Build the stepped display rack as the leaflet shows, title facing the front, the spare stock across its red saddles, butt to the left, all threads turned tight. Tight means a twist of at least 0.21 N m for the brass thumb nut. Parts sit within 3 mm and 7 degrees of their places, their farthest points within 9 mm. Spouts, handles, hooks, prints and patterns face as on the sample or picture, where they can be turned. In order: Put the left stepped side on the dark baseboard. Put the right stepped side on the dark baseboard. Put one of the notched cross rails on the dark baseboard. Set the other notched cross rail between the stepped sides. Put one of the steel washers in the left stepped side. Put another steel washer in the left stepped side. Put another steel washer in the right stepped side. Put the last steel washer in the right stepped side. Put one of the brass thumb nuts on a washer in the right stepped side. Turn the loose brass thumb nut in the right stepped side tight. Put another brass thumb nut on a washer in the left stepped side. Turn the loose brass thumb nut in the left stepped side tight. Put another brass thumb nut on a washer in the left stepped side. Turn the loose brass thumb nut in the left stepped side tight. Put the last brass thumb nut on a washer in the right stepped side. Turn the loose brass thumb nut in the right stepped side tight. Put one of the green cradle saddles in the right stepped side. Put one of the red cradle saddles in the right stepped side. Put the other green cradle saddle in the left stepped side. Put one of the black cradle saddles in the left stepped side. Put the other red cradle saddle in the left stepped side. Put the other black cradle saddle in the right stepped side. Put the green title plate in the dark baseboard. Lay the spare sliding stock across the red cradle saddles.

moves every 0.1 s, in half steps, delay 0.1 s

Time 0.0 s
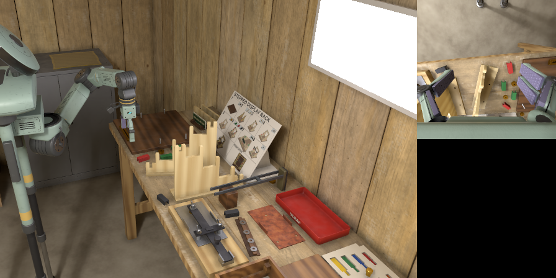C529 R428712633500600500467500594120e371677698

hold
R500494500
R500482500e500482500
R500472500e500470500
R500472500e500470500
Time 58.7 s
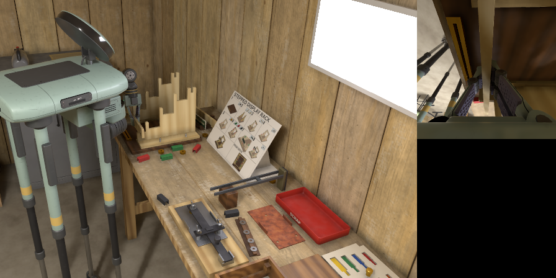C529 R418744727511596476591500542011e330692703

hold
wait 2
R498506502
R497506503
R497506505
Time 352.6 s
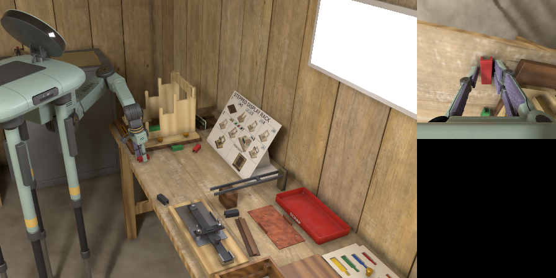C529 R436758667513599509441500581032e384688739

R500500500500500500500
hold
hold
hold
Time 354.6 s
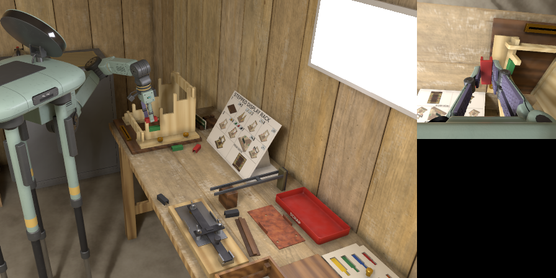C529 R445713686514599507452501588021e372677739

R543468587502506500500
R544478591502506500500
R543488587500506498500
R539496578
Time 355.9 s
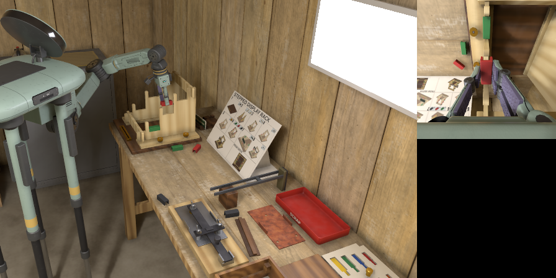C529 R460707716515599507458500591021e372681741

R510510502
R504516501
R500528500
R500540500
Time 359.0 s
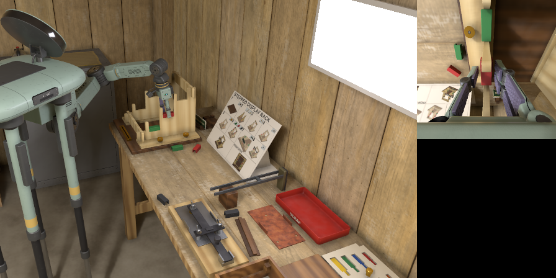C529 R461724716514599507458500591032e372689744

R498460498
R498458500
R497454497
R496446491
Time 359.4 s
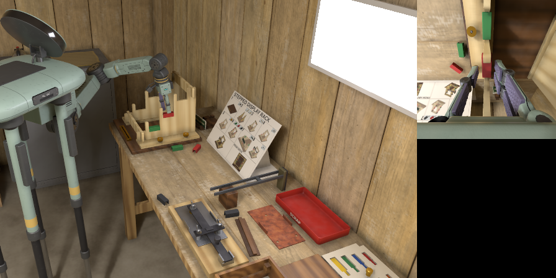C529 R461716716514599507458500591032e372685743

R495432476500502500500
R494428462
R493458437500504500500
R497500420
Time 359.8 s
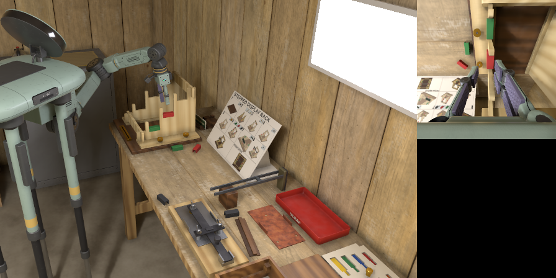C529 R460702711515599507459500591032e374678739

R506542424500504500500
R516570434
R528588457
R537594479500502502500
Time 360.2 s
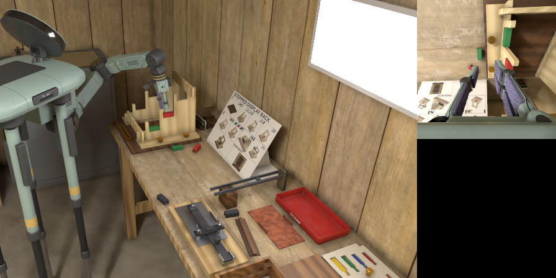C529 R461709695515599507461500592032e380678737

R542596497
R542596503498504500500
R538596502e525558505
R533588499500502498500
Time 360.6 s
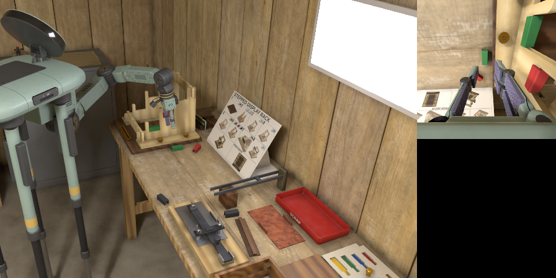C529 R469729693514599506463500593032e387687738

R523564499500502498500
R510540500
R504518501
hold
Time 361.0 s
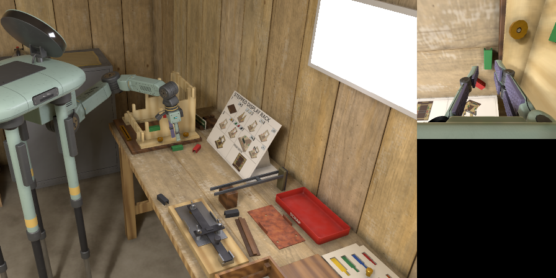C529 R475744693514599506464500593032e390695738

hold
hold
R500514502500500500496
R499530504
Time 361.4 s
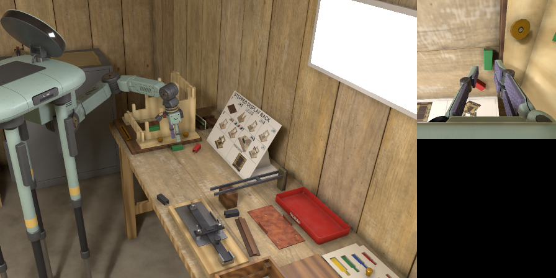C529 R475745693515599506464500593032e390696738

R499540504500498500500
R499542504
R500536502
R500530502
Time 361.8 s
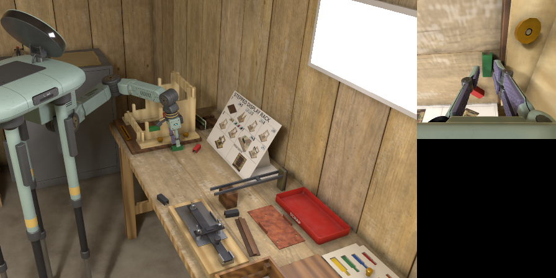C529 R475753694514599506463500593028e390699739

R500524500
R500520500
hold
hold
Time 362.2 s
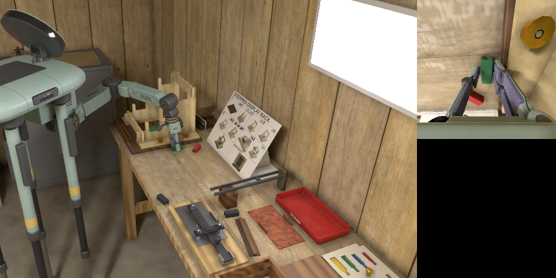C529 R475758694515599506464500593028e390702739

R500500500500500500485
hold
R500500500
hold
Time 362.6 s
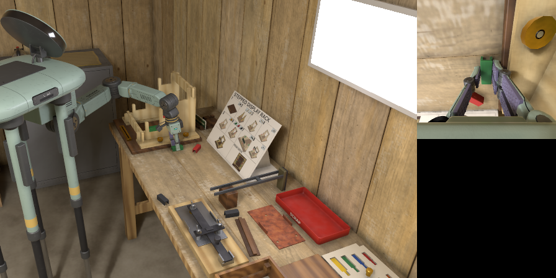C529 R475758694515599506464500593022e390702739

hold
hold
hold
hold
R500486500
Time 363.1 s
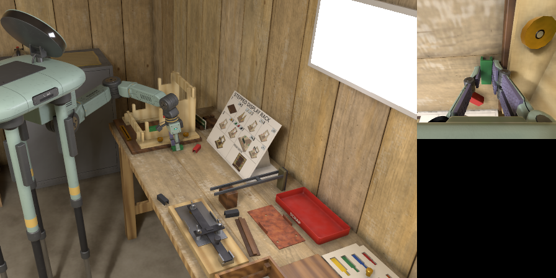C529 R475758694515599506464500593021e390702739

R500472500
R498466500
R496468499
R488462499
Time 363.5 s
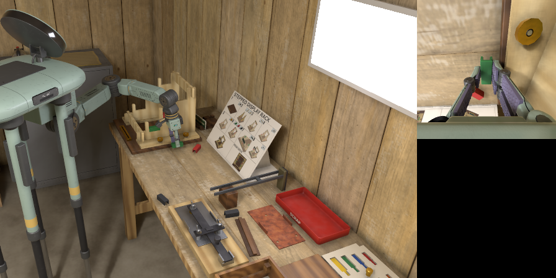C529 R474753694515599506464500593021e390700739

R474450498500498500500
R455434499
R443424500
R432422504500498502500
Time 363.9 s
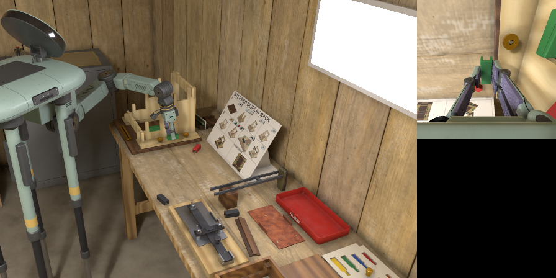C529 R467740693515599506463500593021e385694740

R429424507
R422430518
R420442530
R419456546500498502500e418502519
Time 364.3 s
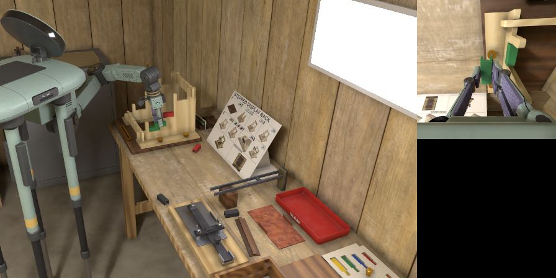C529 R451725696515599506462500593021e373686743

R422472561e403496514
R431490575500498502500e392490508
R439498585e401506505
R448502591500498500500e415522504
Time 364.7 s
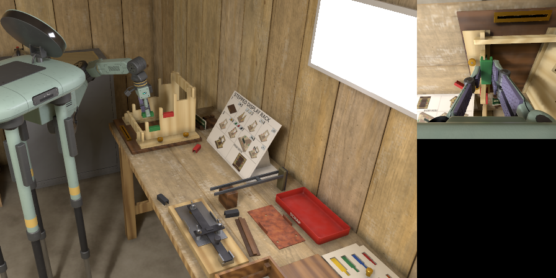C529 R435720710515599506461500592021e352685746

R455506597e415504494
R460506600500496500500e429496489
R466504601e444508492
R470504600502498500500
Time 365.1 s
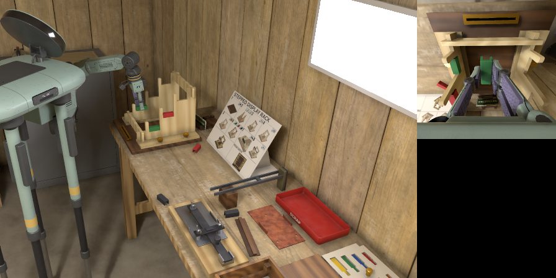C529 R426721731515599506459501591021e334687745

R472504602502498500500
R475506597502496500500
R481508590
R488510565
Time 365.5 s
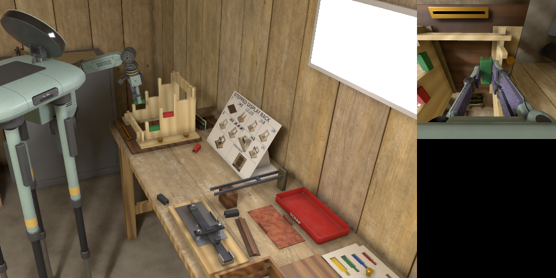C529 R420722752514599506458501591021e326692744

R491510541502500500500
R497506516
hold
hold
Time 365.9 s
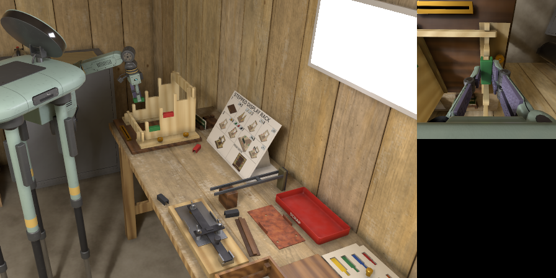C529 R418723760514599507458500591021e325694744

R502500500
hold
R504500501500502500500
R511502504
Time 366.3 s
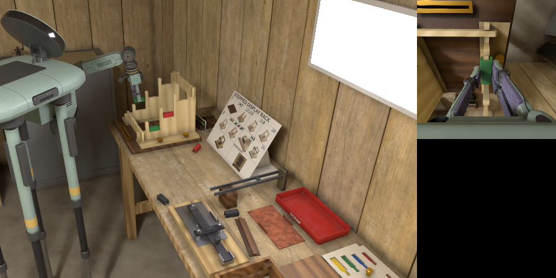C529 R418723760514599507458500591021e325693744

R511508506500502500500
R505512503
R502522500
R500538500
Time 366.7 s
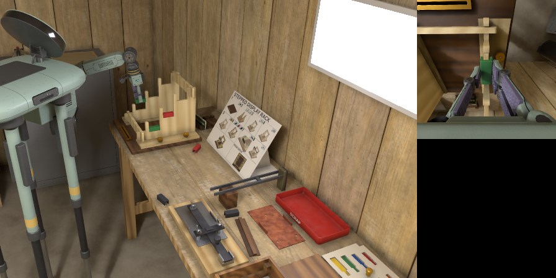C529 R420725761515599507459500591021e327694745

R500548500
R502548500
R500542500
R500532500
